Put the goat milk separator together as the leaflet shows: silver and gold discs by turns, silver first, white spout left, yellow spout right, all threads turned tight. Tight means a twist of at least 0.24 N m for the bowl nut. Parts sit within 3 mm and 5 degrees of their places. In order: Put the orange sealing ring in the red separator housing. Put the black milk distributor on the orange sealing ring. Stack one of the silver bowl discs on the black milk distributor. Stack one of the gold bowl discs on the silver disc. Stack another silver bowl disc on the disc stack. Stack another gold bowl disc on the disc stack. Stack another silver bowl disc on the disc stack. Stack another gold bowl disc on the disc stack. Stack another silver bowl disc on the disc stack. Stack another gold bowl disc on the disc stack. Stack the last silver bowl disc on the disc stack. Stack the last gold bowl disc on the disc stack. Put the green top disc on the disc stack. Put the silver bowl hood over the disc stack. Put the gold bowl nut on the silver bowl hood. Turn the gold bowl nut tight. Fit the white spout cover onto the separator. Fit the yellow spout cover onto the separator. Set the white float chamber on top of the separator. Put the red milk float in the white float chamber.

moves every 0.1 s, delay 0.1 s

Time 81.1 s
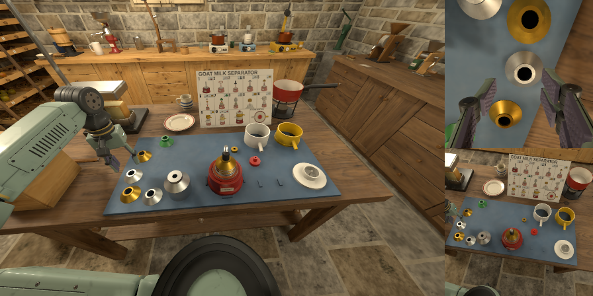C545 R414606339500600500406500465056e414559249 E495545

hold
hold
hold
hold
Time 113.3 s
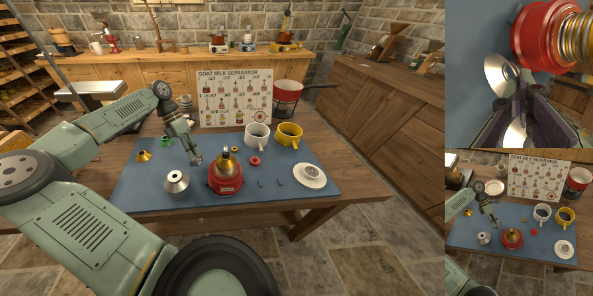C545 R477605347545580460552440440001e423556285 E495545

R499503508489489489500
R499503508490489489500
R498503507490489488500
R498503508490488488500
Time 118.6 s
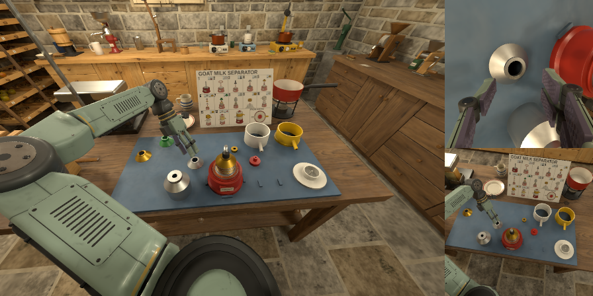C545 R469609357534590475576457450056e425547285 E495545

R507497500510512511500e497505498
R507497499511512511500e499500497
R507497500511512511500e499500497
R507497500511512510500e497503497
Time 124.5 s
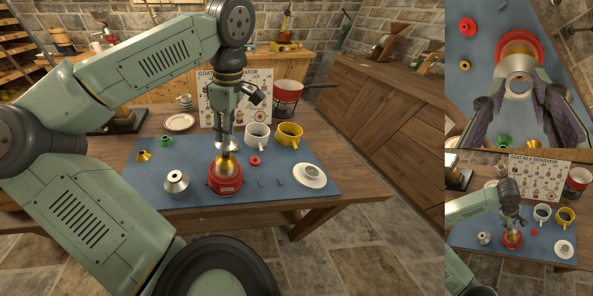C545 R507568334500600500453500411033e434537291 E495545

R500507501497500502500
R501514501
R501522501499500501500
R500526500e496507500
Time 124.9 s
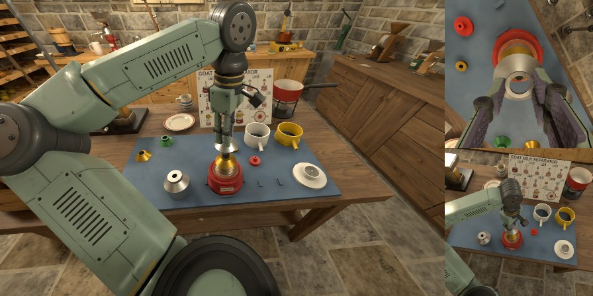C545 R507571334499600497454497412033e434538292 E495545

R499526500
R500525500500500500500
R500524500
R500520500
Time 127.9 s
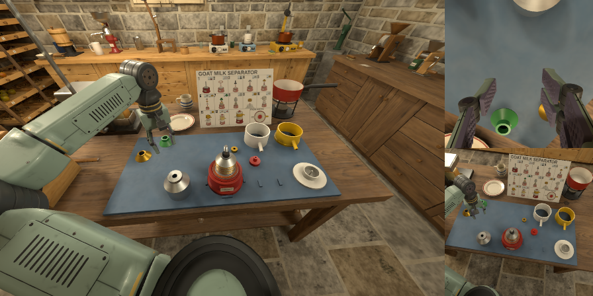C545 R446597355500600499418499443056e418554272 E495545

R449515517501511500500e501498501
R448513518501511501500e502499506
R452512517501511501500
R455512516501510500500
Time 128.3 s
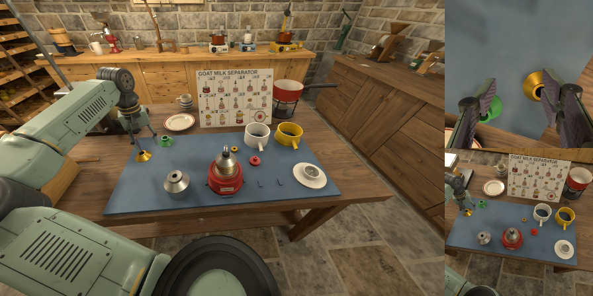C545 R425603362500600499410500456056e418556273 E495545

R467510512501508500500
R479507508501505501500
R491502505
hold
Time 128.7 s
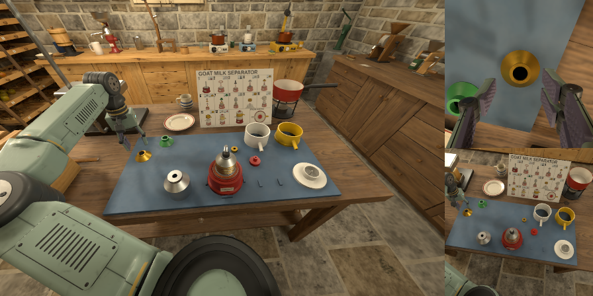C545 R413607366500600500406500465056e418559277 E495545

hold
R501500500500500500500
R500501500
R500506500
R500513500
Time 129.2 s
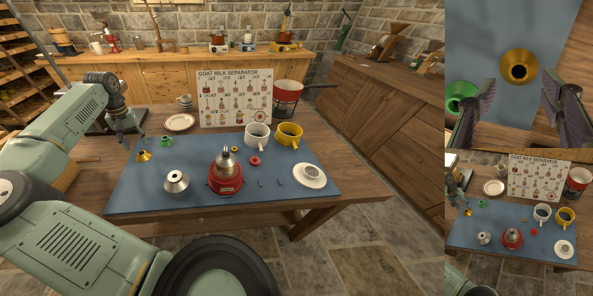C545 R412607366500600500406500465056e419559277 E495545

R501522500
R501528500
R500526500
R500517500
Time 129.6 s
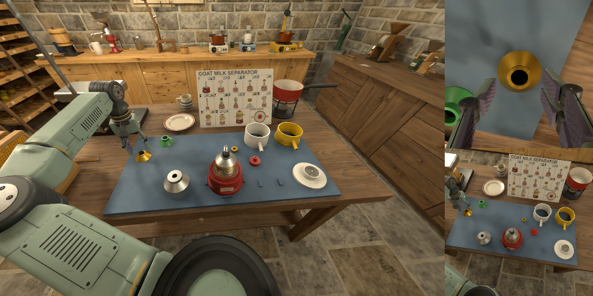C545 R413614366500600500406500465056e418563276 E495545

R501508500
hold
hold
R500500500500500500460
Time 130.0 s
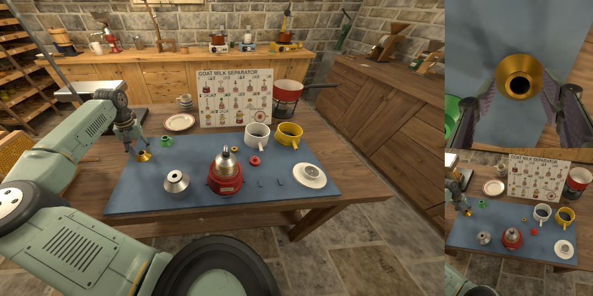C545 R413619366500600500406500465056e417566276 E495545

R500500500500500500460
R500500500500500500460
R500500500500500500460
R500500500500500500460
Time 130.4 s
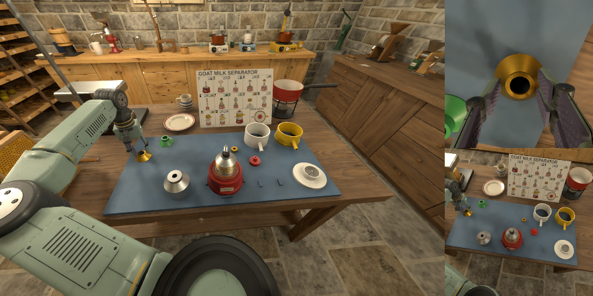C545 R413619366500600500406500465041e417566276 E495545

hold
hold
hold
hold
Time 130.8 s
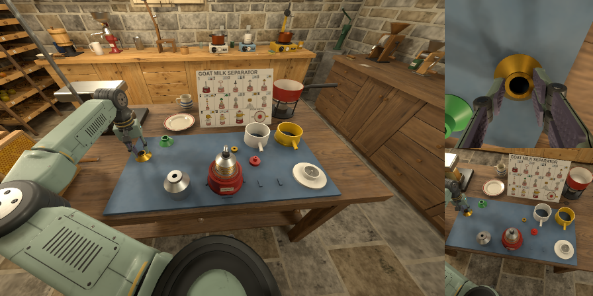C545 R413619366500600500406500465033e417565276 E495545

hold
R500494500
R502486499
R514476495
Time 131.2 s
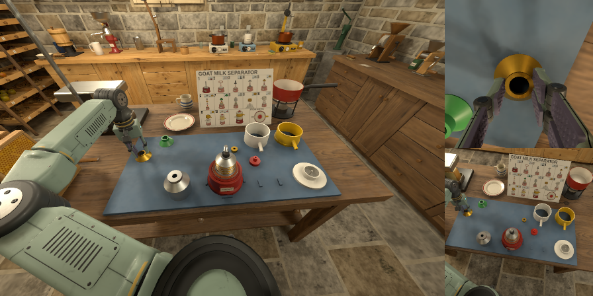C545 R413618366500600500406500465033e417565276 E495545

R527470491
R538467488
R542468486
R544469485
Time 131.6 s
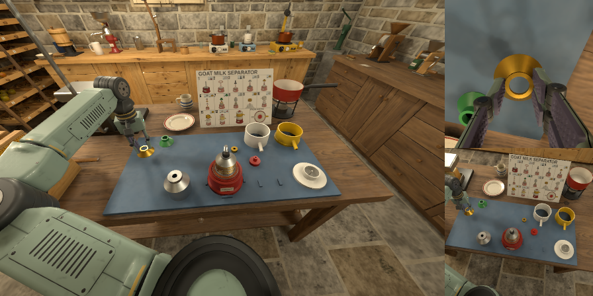C545 R422607363499600500406500465033e417559273 E495545

R545468485
R544467484
R544467484
R544468485
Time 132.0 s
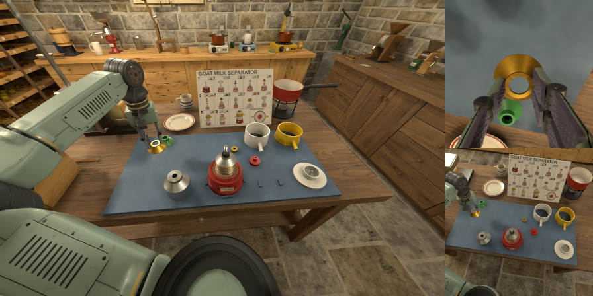C545 R440594357499600500406499465033e419551271 E495545

R545468485
R545468485
R545467485
R546467485e513476505
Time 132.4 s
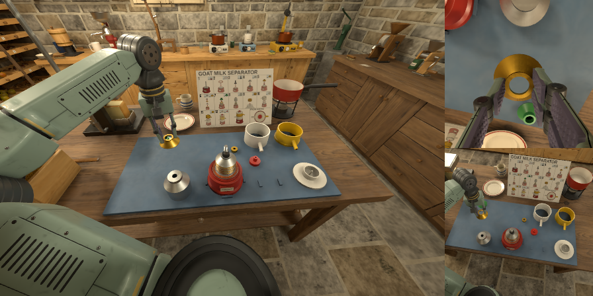C545 R458581350499600500406499465033e422543271 E495545

R545468485e515475506
R545470485e515477507
R548472484e515480510
R550481484e512492519
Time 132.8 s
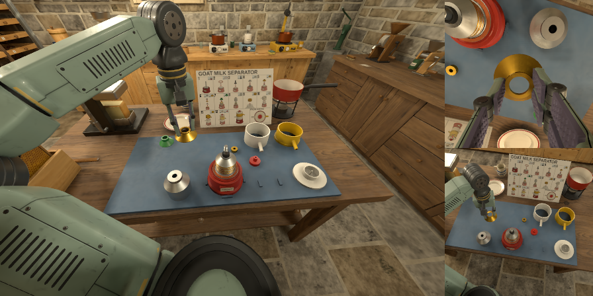C545 R477568344499600500406499465033e428533273 E495545

R552491483e511496521
R550504484e509503525
R545511485e507507525
R532513489e505507519
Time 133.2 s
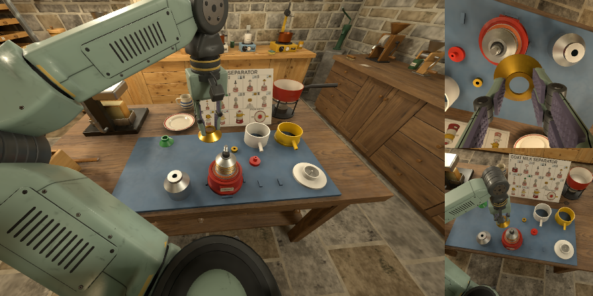C545 R497564337499600500406499465033e433531281 E495545

R520510493
R509505497
R504502499
hold
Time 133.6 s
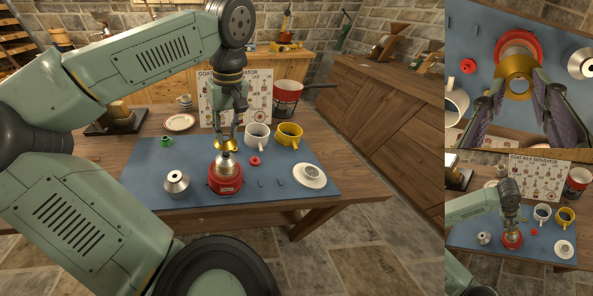C545 R507568334500600500406500465033e434532286 E495545

hold
R499505500
R499511500
R500517500500500501500
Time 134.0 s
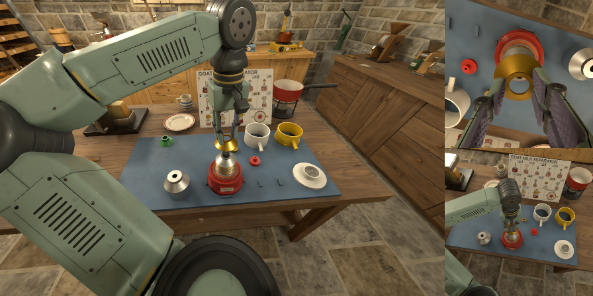C545 R507569334500600500406500465033e434533287 E495545

R500521500
R500523500
R500523500
R500522500
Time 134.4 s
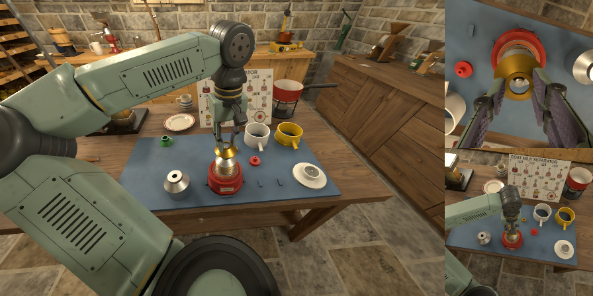C545 R507578334499600500406499465033e432537288 E495545

R500520500
R500516500
R500510500
R500505500e499500498
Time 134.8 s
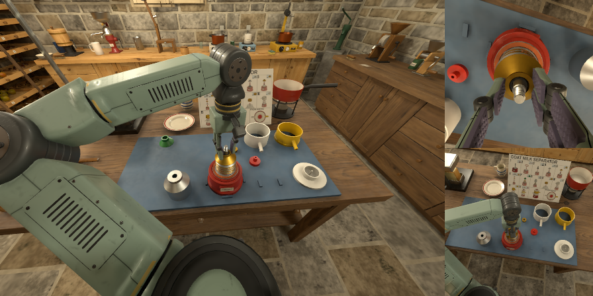C545 R507585334499600500406499465033e431539288 E495545

R500502500501500500517e500498497
hold
R500501500500500500500
hold
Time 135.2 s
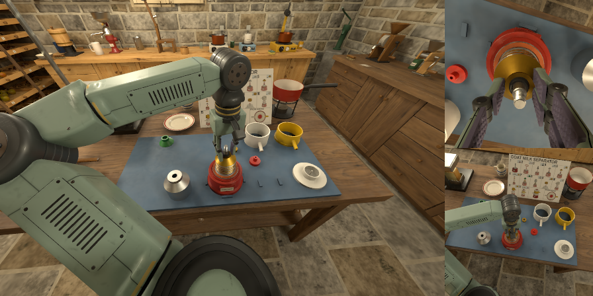C545 R507586334499600501406499465038e431539288 E495545

hold
hold
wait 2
R500493500
R498488502500500500506
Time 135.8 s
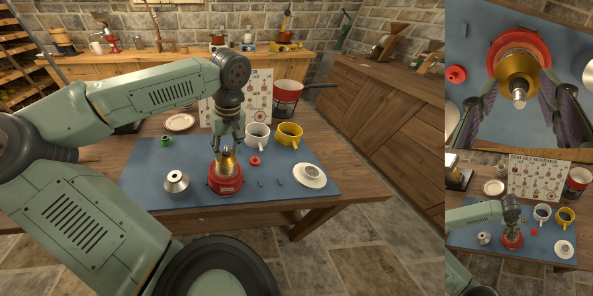C545 R507586334499600500406499465050e431539288 E495545

R489486508
R479490516
R468499524
R462509529
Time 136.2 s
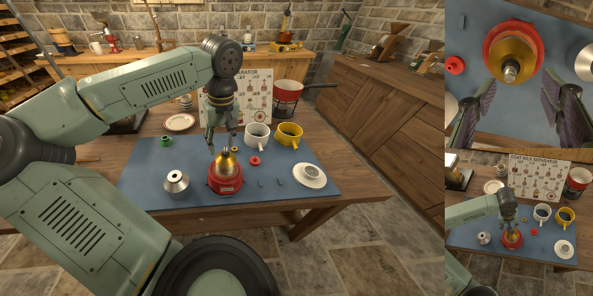C545 R501581338499600500406499465056e430539287 E495545

R459514531500500500500
R459515531e492514497
R459515531
R458515531
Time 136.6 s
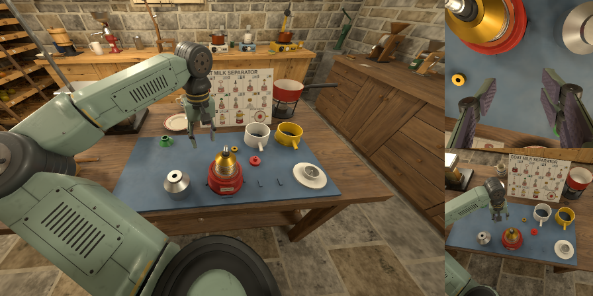C545 R485587351500600499406500465056e427546286 E495545

R459516531
R459516532
R459515532
R459515531501500500500
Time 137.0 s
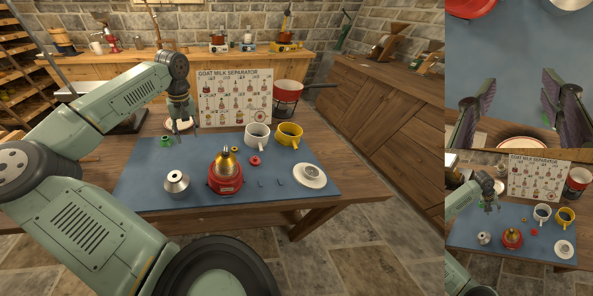C545 R468593364500600499406500465056e425551287 E495545

R459515531
R460515531
R460515531
R460515532
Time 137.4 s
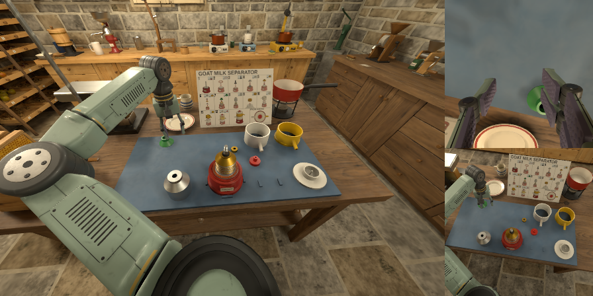C545 R451599376501600499406501465056e426556291 E495545

R462514530
R465512527
R475509520
R484506513
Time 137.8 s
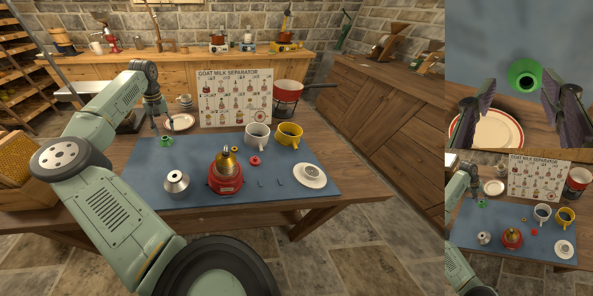C545 R436605388501600499406501465056e429560298 E495545

R493503507
hold
hold
hold
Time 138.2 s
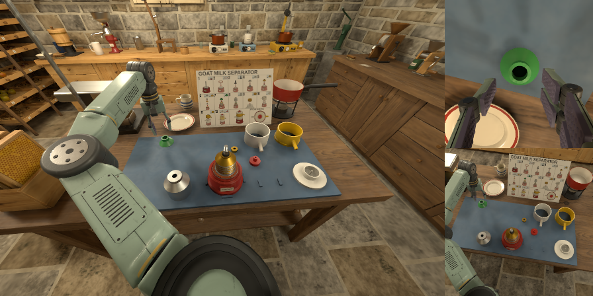C545 R433606390500600500406500466056e431561301 E495545

R500505500
R500512500
R500522500
R499527500
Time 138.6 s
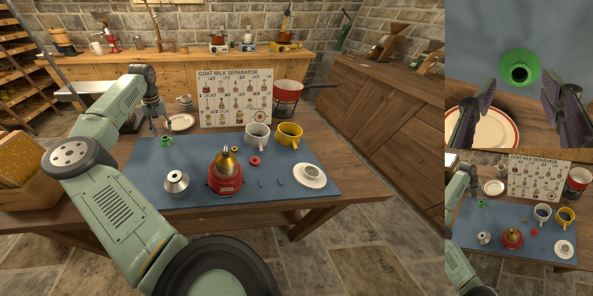C545 R433609390500600500406500465056e431562301 E495545

R500524499
R500517499
R500508500
hold
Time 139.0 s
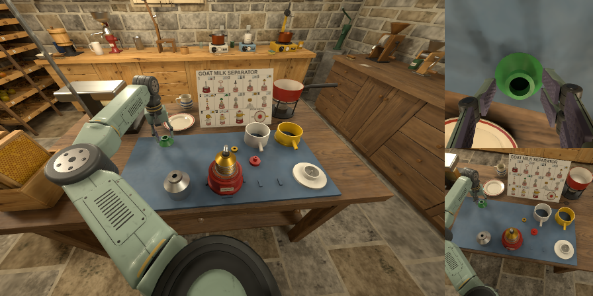C545 R433618390500600500406500466056e429566300 E495545

hold
R500500500500500500460
R500500500500500500460
R500500500500500500460
R500500500500500500460
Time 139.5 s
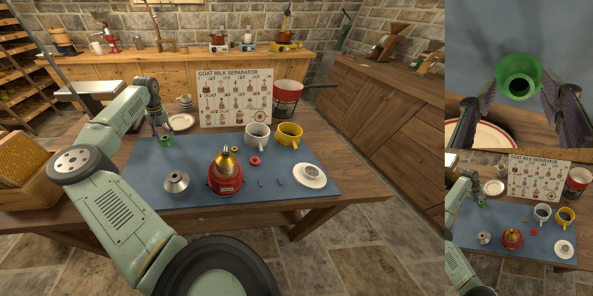C545 R433618390500600500406500466052e429567300 E495545

R500500500500500500460
R500500500500500500463
hold
hold
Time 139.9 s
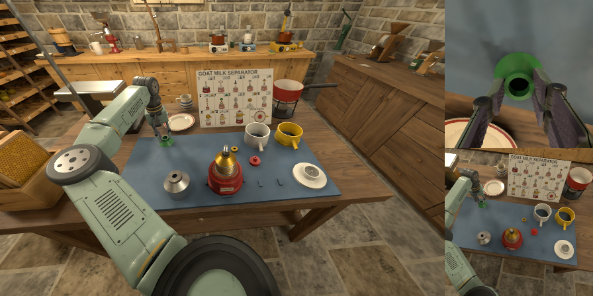C545 R433618390500600500406500466033e429567300 E495545

hold
hold
hold
hold
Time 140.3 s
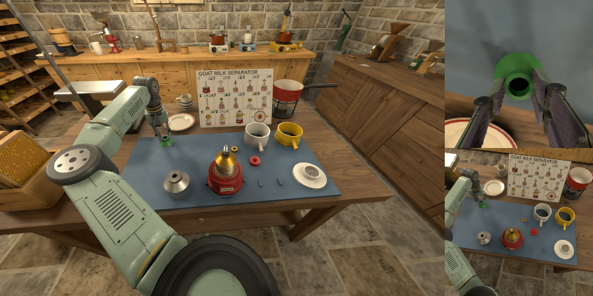C545 R433618390500600500406500466033e429567300 E495545

R500493500
R502486498
R510477492
R520472485
R528467479
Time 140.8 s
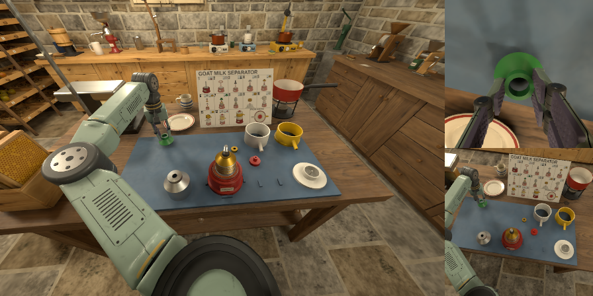C545 R435613389500600500406500465033e429564299 E495545

R533467475
R534468474
R536467474
R536467474
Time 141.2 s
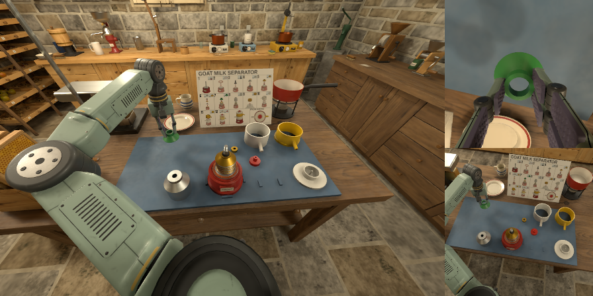C545 R447600379499600501406500465033e426557293 E495545

R535468474
R535468473
R535467473
R535467474
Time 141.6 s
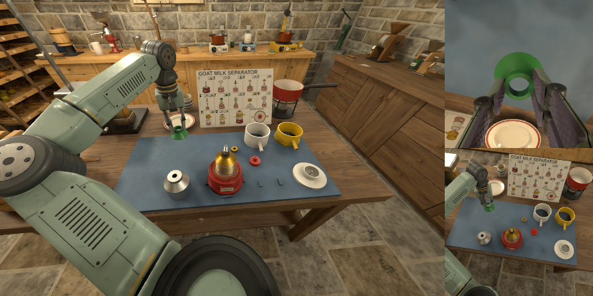C545 R461587368499600501406500465033e426550288 E495545

R535468475
R536467474
R536467473
R536470473
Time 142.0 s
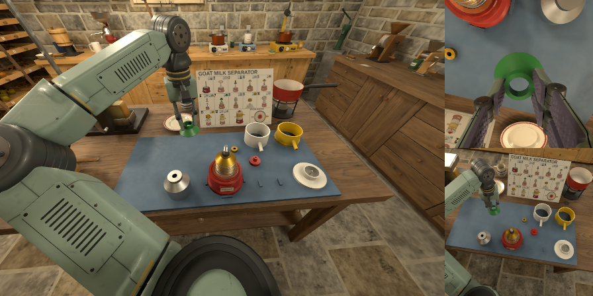C545 R476573358499600501406500465033e429541286 E495545

R538474472e511478497
R541483470e510480497
R542492469e509485498
R540504471e507491500
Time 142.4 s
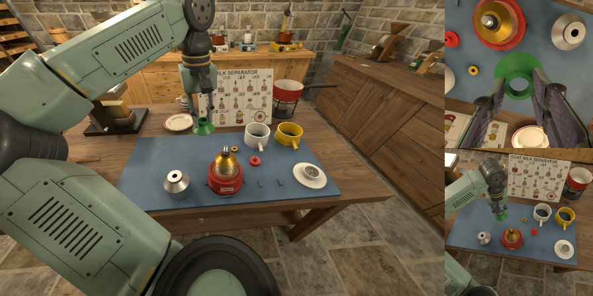C545 R491563346499600501406500465033e433533284 E495545

R535511475e504501508
R526512481e500511515
R516509488e499512513
R507505495
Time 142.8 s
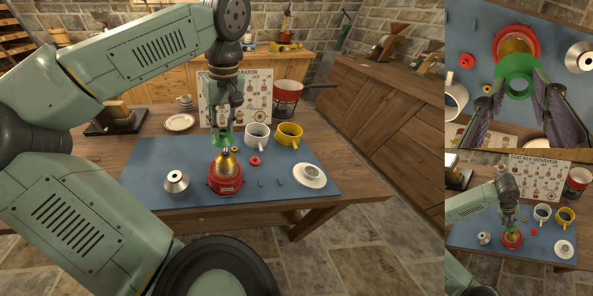C545 R505566336499600501406500465033e434533287 E495545

hold
hold
hold
R500505500
R500510501
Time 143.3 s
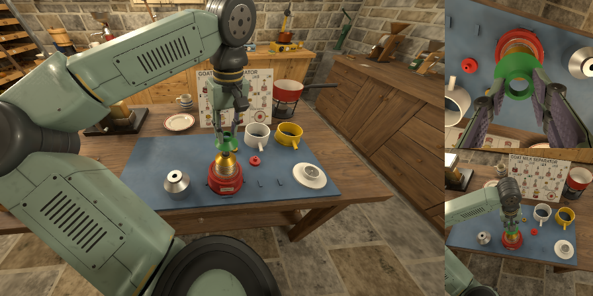C545 R507567334500600500406500466033e434534288 E495545

R500516501
R500520500
R500522499
R500522500
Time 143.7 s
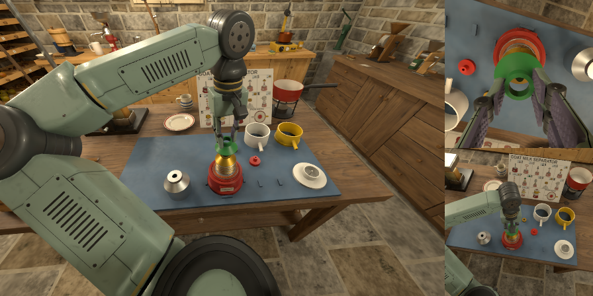C545 R507573334500600500406500465033e433537289 E495545

R500521500
R500519500
R500514500
R500510500
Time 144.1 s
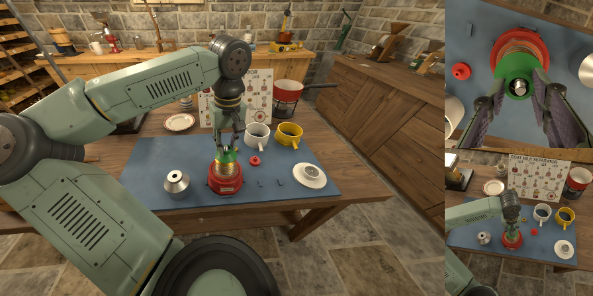C545 R507582334500600500406500466033e431541289 E495545

R500505500
R500502500500500500518
R500501500
hold
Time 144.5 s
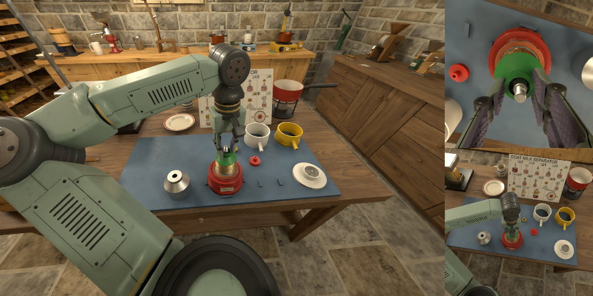C545 R507584334500600500406500465033e431542290 E495545

hold
hold
hold
hold
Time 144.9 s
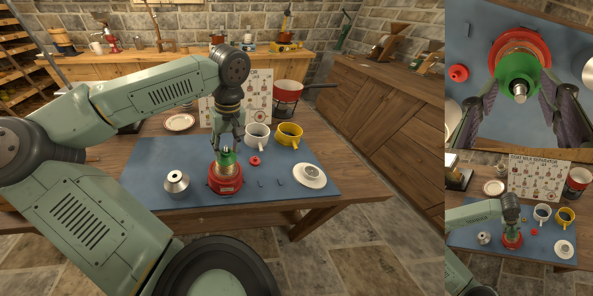C545 R507585334500600500406500466051e431542290 E495545

hold
R500493500
R500485500500500500540e503491497
R498472500500500500540
R494464498500499500540
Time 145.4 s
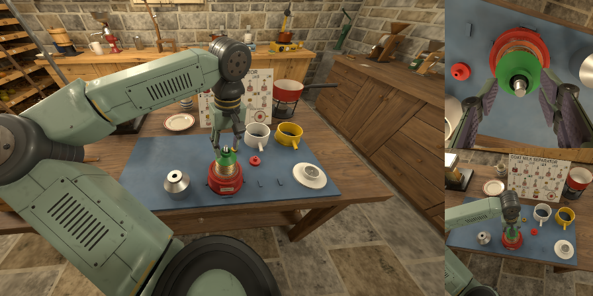C545 R507581334500600500406500466054e431540289 E495545

R478471494500499500540
R462487490500500500540
R451503487500500500537e475519466
R450513487e475521462
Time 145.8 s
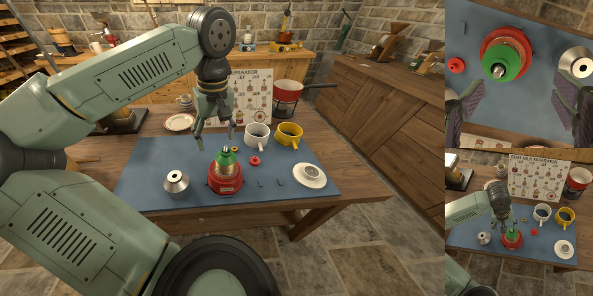C545 R496571332500600501406501465087e428539283 E495545

R449518486e479513452
R451519487e485505447
R453524487e489504447
R459529489e491512459
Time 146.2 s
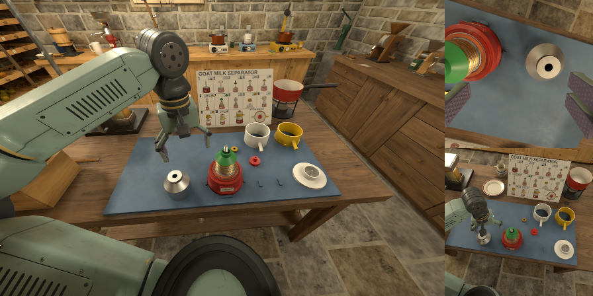C545 R476579326500600501406501465111e419545264 E495545

R470536492e495508466
R481539495e497507476
R490532497e498507488
R496520499
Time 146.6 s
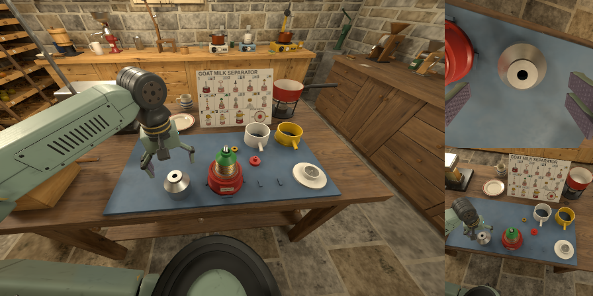C545 R464594323500600500406500465111e416549249 E495545

R499510500
hold
hold
hold
R500506500
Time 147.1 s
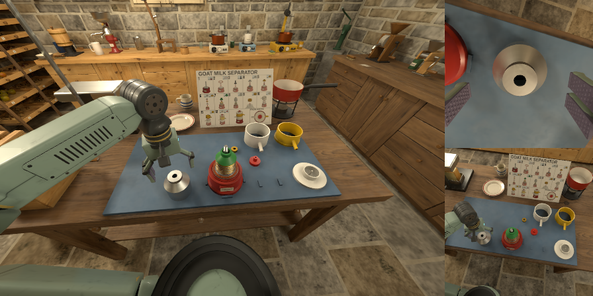C545 R464597323500600500406500465111e416552248 E495545

R500513500499500500500
R500523500
R499530500
R499534499
